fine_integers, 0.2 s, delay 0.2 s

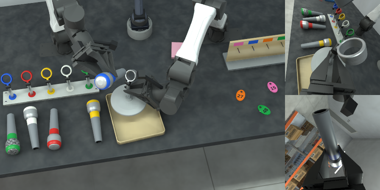R 453 -119 316, 89 40 -24, -16 74 65, 32. L 387 -72 155, -29 -81 -51, -95 30 7, 12. Camera 1283 -84 1438, -56 4 -83, 9 100 -2
45265,-11927,31630,2934,18644,8063,3197,38737,-7166,15466,13287,-17350,6704,1172

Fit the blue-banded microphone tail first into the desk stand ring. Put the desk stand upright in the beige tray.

44251,-11027,29556,3265,17503,7684,2196,38736,-7167,15465,13280,-17352,6699,148
